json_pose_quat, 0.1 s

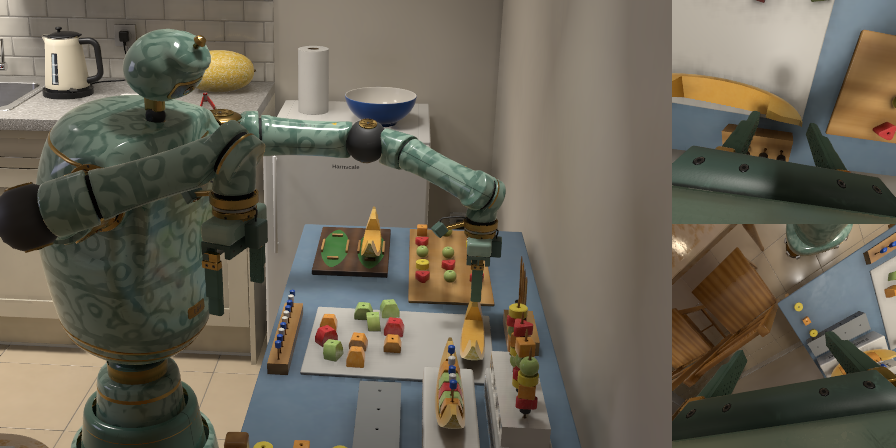R 454 -344 1130, 0 0 -100, 0 100 0, 110. L 643 305 890, 1 -1 -100, -26 97 -1, 66. Base. Camera 1086 -1415 1721, -38 85 -37, 91 41 1
{"right": {"position": [0.454, -0.344, 1.130], "rotation": [0.001, -0.001, 1.000, -0.001], "gripper": 0.110}, "left": {"position": [0.643, 0.305, 0.890], "rotation": [0.002, -0.130, 0.991, -0.005], "gripper": 0.066}, "base": [0.000, 0.000, 0.000]}

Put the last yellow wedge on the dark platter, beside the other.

{"left": {"position": [0.643, 0.305, 0.875]}}
